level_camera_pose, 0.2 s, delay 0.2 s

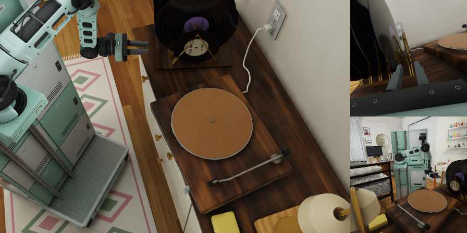R -102 957 864, 99 8 7, 7 0 -100, 28. Camera 1090, 2 87 49, 100 -2 0
R475739466599508507507500400028

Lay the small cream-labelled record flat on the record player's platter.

R481742468600507507507500400028
